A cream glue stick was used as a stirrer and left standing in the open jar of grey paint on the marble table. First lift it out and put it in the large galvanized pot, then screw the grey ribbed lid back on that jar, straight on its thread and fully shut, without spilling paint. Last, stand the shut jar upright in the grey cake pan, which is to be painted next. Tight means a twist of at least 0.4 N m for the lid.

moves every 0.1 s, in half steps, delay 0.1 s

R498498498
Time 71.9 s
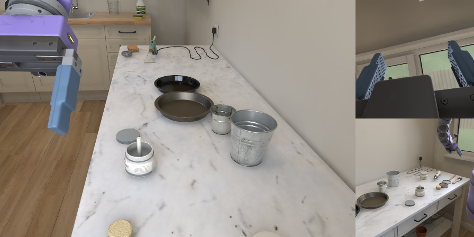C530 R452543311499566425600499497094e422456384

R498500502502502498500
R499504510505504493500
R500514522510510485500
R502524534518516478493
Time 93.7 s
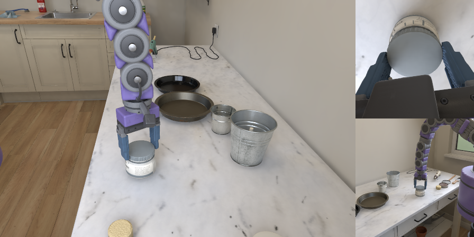C530 R475610391500600500586500550077e461488388

R498520498500586500500
R498520498502586500500
R498518498502586500500
R498518498500586500500
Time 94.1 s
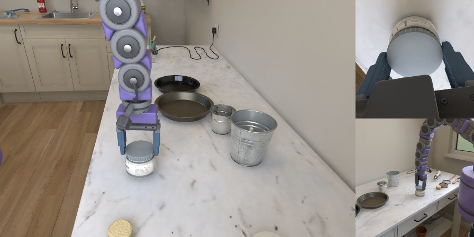C530 R475610391500600500599500490077e461489390

R498518500500586500500
R498518500500584500500
R498518500500584500500
R500520500500586500500
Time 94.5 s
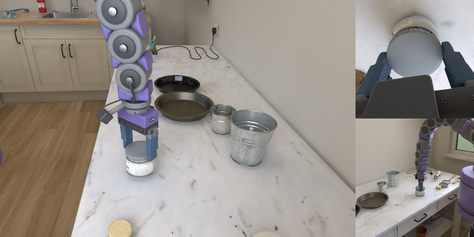C530 R475611391500600500575500433077e459489393

R500520500502586500500
R500518498502586500500
R500518500502586502500
R500518500502586502500
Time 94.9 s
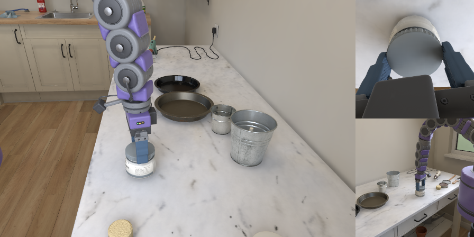C530 R475611392501600500521499402077e458490395

R500518498502586500500
R500518498502586500500
R500518498502586500500
R500518498502584500500
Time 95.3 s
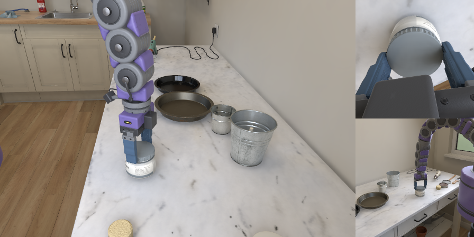C530 R475611392500600499459499409077e456491397

R500518498502584500500
R500518498502586500500
R500518498502586500500
R500518498502586500500
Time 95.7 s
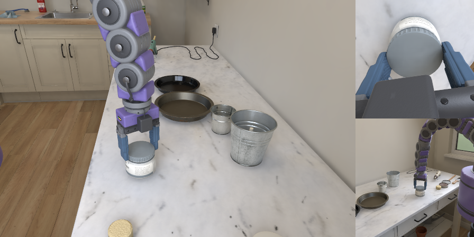C530 R475611392500600499413499451077e454492398

R500518498502584500500
R500518498502578498500
R500518498502568498500
R500518498502556500500
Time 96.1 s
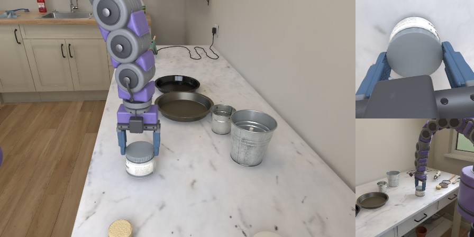C530 R475611392500600499400500507077e454492398

R500518496502546500500
R498514496502528500500
R496512498500512500500
hold
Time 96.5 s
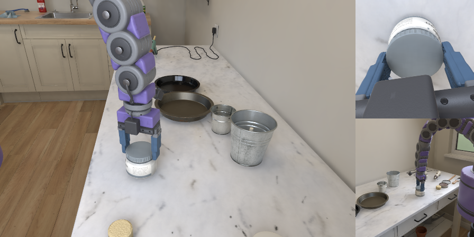C530 R475612392500600500406500533077e454493397

hold
R498502498500500500500
hold
R496500498500502500500
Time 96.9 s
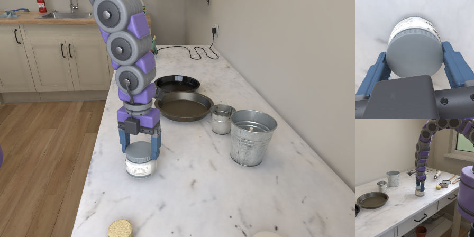C530 R475612392500600500406500533077e454493398

R496498498500502500510
R496498500500500500508
hold
R498496498
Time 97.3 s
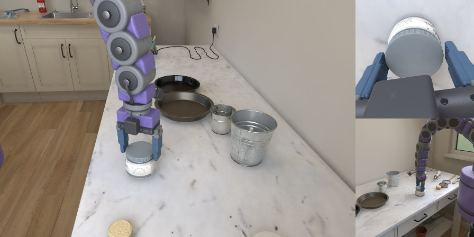C530 R475612392500600500406500534085e454492398

hold
R498488498
R498480498
R498476498
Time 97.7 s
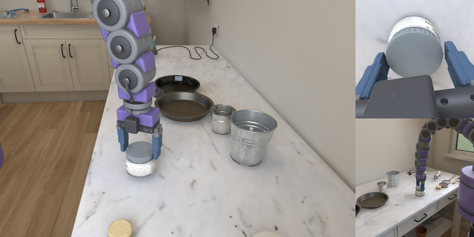C530 R475611392500600500406500534085e454492398

R498478498
R496484498
R496488496
hold
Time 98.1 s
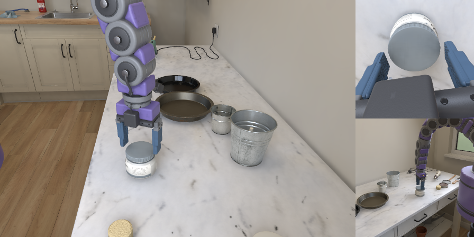C530 R475607392500600500406500534085e453488399

hold
R498498498500500500475
hold
hold
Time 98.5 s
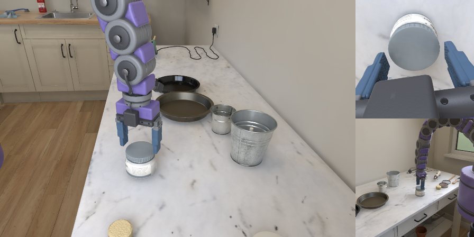C530 R475606392500600500406500534080e452488399

hold
hold
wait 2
R498502498
R498506498
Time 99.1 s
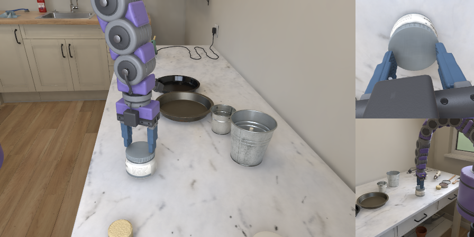C530 R475606392500600500406500534060e452488399

R498510498
R498510498
R498510498
R498514498
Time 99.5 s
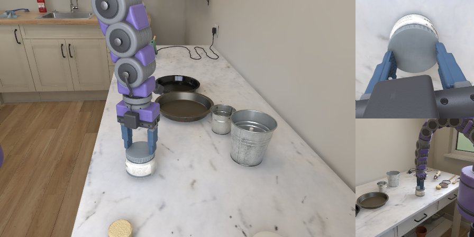C530 R475608392500600500406500534060e453489398

hold
hold
R498518498
R498522498500502500500
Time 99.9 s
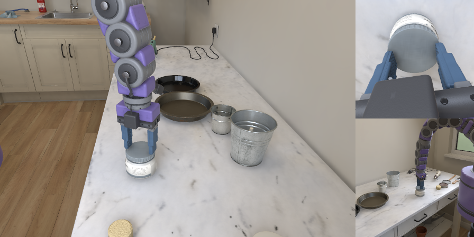C530 R475608392500600500406500534060e453489398

R498522498500512500500
R498522498500524500500
R498522498500528500500
R498522498500528500500
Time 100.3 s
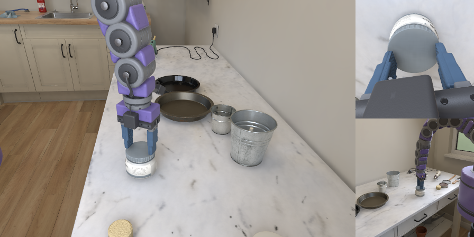C530 R475608392500600500409500541060e453490398

R498522498500524500500
R498522498500516500500
R498522498500512500500
R498522498500512500500
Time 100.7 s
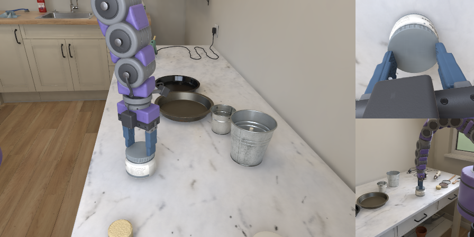C530 R475608392500600500416500554060e453490398

R498522498500512500500
R498522498500514500500
R498522498500520500500
R498522498500526500500
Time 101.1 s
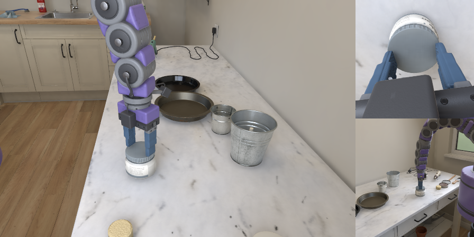C530 R475608392500600500420500560060e453490398

hold
R498522498500508500500
hold
hold
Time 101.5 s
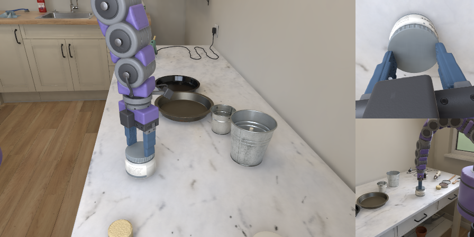C530 R475608392500600500427500568060e453490398

R498524498
R498524498500506500500
R498524498500516500500
R498524498500526500500
R498524498500530500500
R498524498500528500500
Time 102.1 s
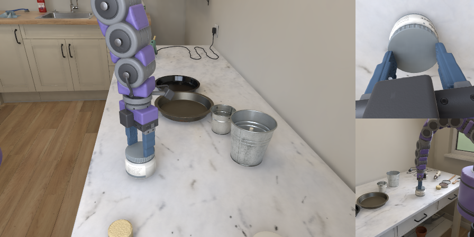C530 R475608392500600500433500574060e453490398

R498524498500518500500
hold
R498524498500504500500
hold
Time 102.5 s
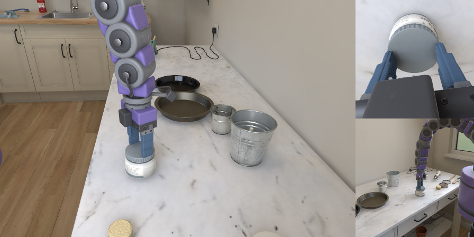C530 R475608392500600500442500582060e453490398

hold
R498518498
R498512498
R498504498
R498498498
R498494498
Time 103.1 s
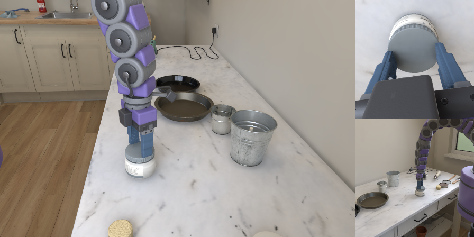C530 R475608392500600500443500582060e453489398

R496492498500502498534
hold
hold
hold
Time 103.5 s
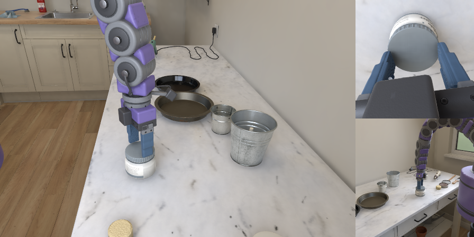C530 R475607392500600500444500583070e452488399

hold
hold
R498498498500498500500
R498498498500488500500
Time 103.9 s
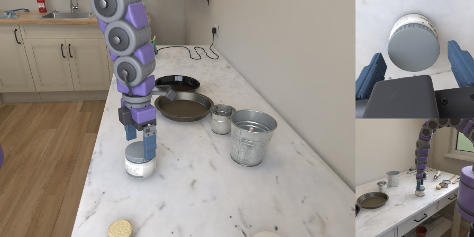C530 R475607392500600500444500583094e452488399

R498498496500476500500
R498500496498454498500
R500502496498436496500
R498504498498424496500e498506504
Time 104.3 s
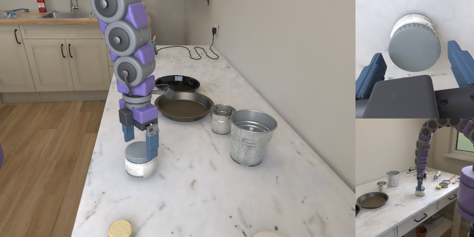C530 R475607392501600499429501570094e452488399

R498504498496420496500
R498504496496418496500
R498504496496416496500
R498502496496416496500
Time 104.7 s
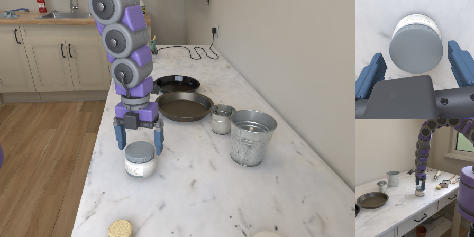C530 R476609392504600498402505518094e453489399

R500502498496418496500
R500502500496418496500
R500502500496416496500
R500502498496416496500
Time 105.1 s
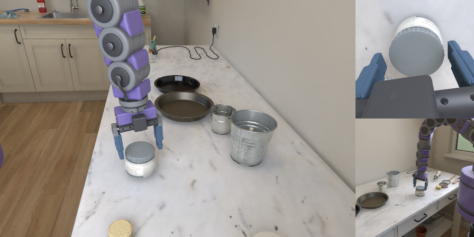C530 R476610392507600499410506457094e456488396

R498504496495418494500
R498506496493422489500
R500508498490424481500
R504510498488428469500
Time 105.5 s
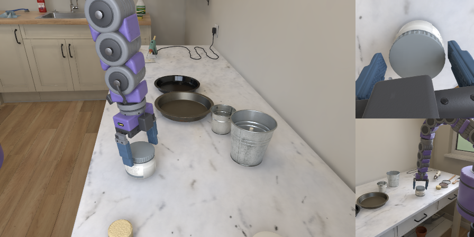C530 R476612391512599501452507412094e458489390

R506514497489432459500
R502516498489440455500
R502516502491450457500
R500518502494466464500
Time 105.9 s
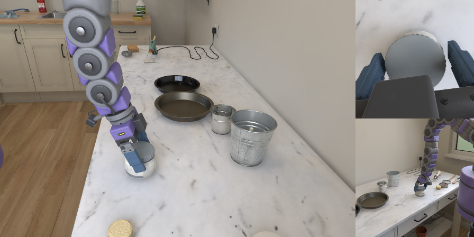C530 R477615391537593506504505400094e455496385

R500520498499482474500
R498518496500492484500
R500510496501498490481
R500504496
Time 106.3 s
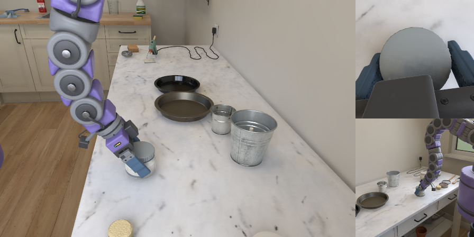C530 R477619392553584512522500402094e454508385

hold
hold
hold
hold
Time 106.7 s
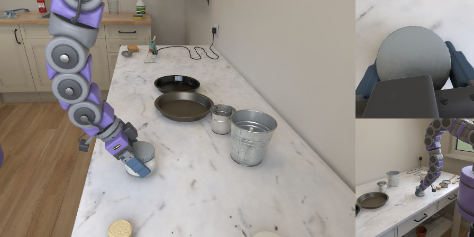C530 R477620392555582512522500402082e454509385

R498498498502500500493e498504520
R498498498502500500504
hold
R498498498500502500500
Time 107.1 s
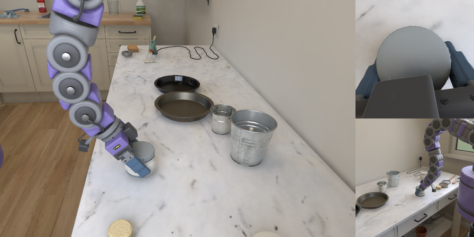C530 R477620392555582513522500402082e454509388

hold
hold
hold
R500494498
R500486500
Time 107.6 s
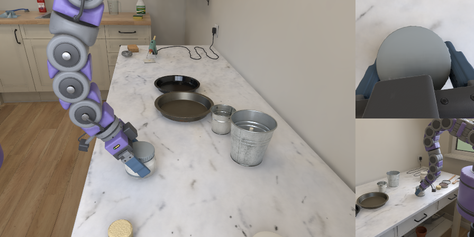C530 R477620392555583512521500402082e453509388

R501472508502498498500
R504462518
R510452531500496500500
R517446546500492500500
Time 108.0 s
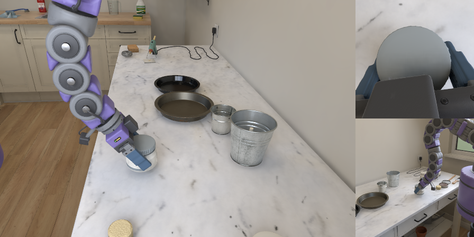C530 R478615395555582513522500403082e452505389

R523452564500490500500
R527462579500488500500
R533472593500486498500
R531484597500486500500
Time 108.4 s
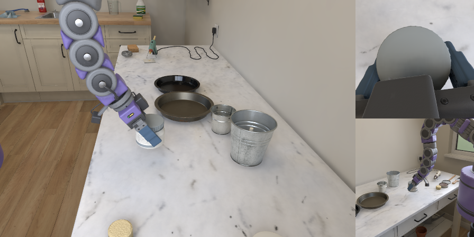C530 R484606410554582517530500405082e450494399

R535490599502486500500
R535492599502486500500
R535492601502484498500
R533496601500484498500
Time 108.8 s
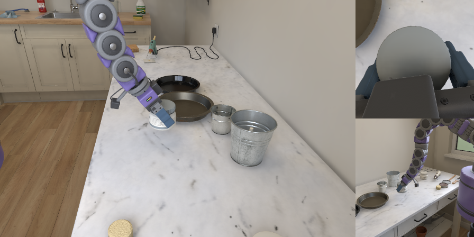C530 R492605433552583522540500408082e449493413

R533498601500486500500
R533498601502486500500
R535496599502484500500
R535498593502484498500
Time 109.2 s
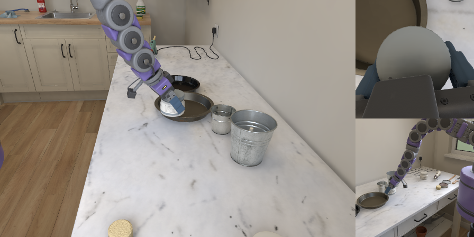C530 R500606456549583528550500413082e448497426

R525498566502490498500
R512496537502494500500
R506494521502496500500
R504498520500496500500
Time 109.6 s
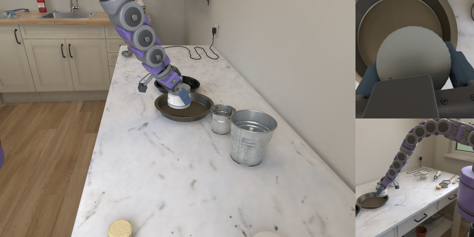C530 R505606470547582532556500417082e450501432

R508496521500496500500
R509494525
R507494523502496498500
R505496524500496498500
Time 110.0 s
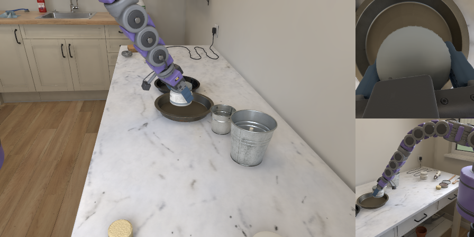C530 R507607476546582533558501419082e451503434

R506494521500496500500e490520517
R508496517
R506498517500496498500
R506500519500496498500
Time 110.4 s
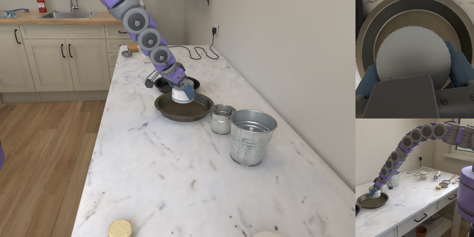C530 R509607481545583534560500420082e450506437

R506498521500496500500
R504496516
R501492510
hold
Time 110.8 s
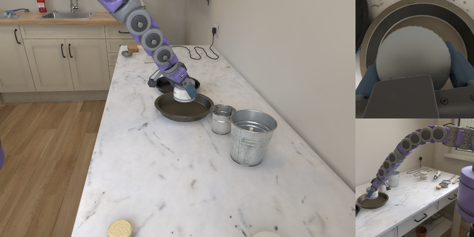C530 R510608486544583535562500422082e449509440

hold
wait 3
R500494496
hold
R500494496
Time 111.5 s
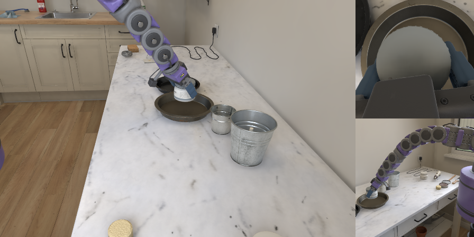C530 R510607486544582535562500422082e449509440

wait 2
R498502498
R498512498
R496526498
R496536496
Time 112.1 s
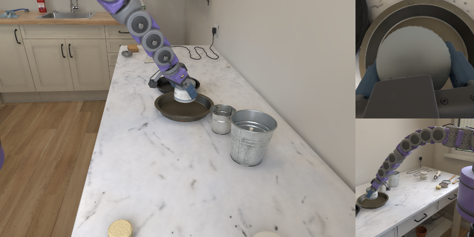C530 R511609486544582535562500422082e450511440

R498536496
R498530496
R498520496
R496512498
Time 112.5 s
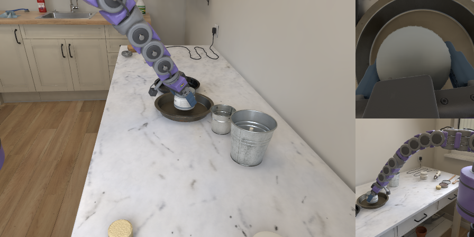C530 R511618486544583535562500422082e451518441

R498506496
hold
R498498496
hold
